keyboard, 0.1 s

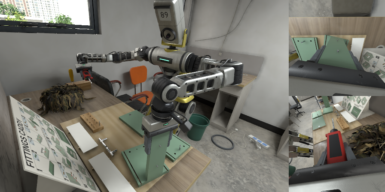R -403 355 1011, 44 52 -74, -86 0 -51, 42. L 67 361 367, 0 100 -1, -87 -1 -49, 70. Base. Camera 533, 3 43 90, 100 -6 0

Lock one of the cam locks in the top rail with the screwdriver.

R> x10 L> x10
